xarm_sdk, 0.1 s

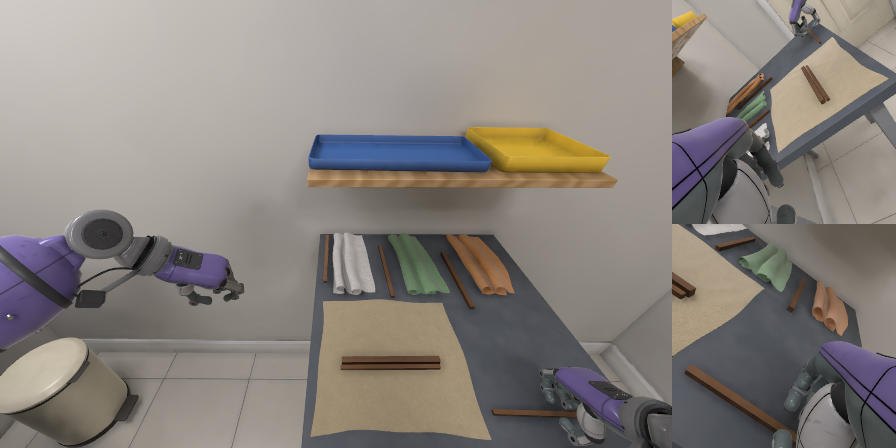R 357 -379 15, 0 0 -100, 100 -3 0, 10, tips 17 28 106, 18 64 107, 6 43 73, -10 40 65. L 504 227 127, 17 0 -99, -16 99 -3, 10, tips 18 -29 107, 18 -65 108, 6 -43 75, -10 -40 66. Base. Head 0 36. Camera 183 0 542, 81 0 -58, 0 -100 0
right.set_servo_cartesian([357.0, -379.0, 14.9, -179.8, 0.1, 88.4])
right.set_gripper_position(90)
right.move_thumb(17.0, 28.5, 105.7)
right.move_index(17.7, 64.1, 107.1)
right.move_middle(6.3, 43.3, 72.9)
right.move_ring(-9.9, 40.0, 64.8)
left.set_servo_cartesian([504.2, 227.3, 126.8, -178.1, 9.7, -170.2])
left.set_gripper_position(86)
left.move_thumb(17.6, -29.3, 106.6)
left.move_index(17.6, -64.8, 108.0)
left.move_middle(6.1, -43.2, 74.6)
left.move_ring(-10.0, -40.2, 65.8)
base.move(0.0, 0.0, 0.0)
head.move(0.1, 35.6)

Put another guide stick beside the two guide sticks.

right.set_servo_cartesian([357.1, -379.1, 3.9, -179.9, 0.2, 88.4])
right.set_gripper_position(83)
right.move_thumb(18.0, 29.5, 106.7)
right.move_index(17.7, 65.1, 108.1)
right.move_middle(6.3, 43.3, 73.9)
right.move_ring(-9.9, 40.0, 65.8)
left.set_servo_cartesian([503.9, 227.3, 127.0, -178.1, 9.7, -170.2])
left.set_gripper_position(88)
left.move_thumb(17.6, -29.0, 106.7)
left.move_index(17.3, -64.9, 108.3)
left.move_middle(6.1, -43.2, 74.7)
left.move_ring(-10.0, -40.1, 65.5)
base.move(0.0, -0.2, 0.0)
head.move(0.3, 35.7)
